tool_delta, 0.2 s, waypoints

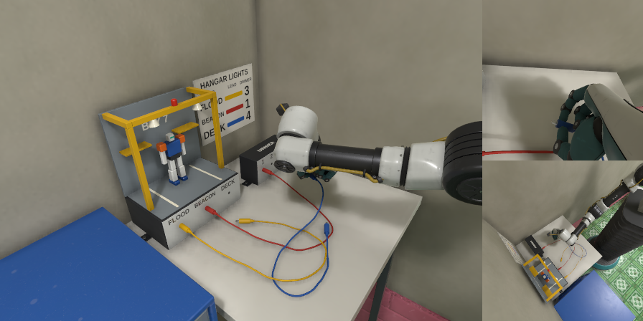R 154 438 673, -21 95 25, 93 12 34, 0, tips 16 36 105, 21 56 108, 7 44 64, -10 41 57, -21 40 52. Base. Camera 497, -3 48 87, 100 7 0

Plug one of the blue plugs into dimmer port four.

R552537516506497468500t503515491i500485490m500501499r500501499l500500499 B500500500
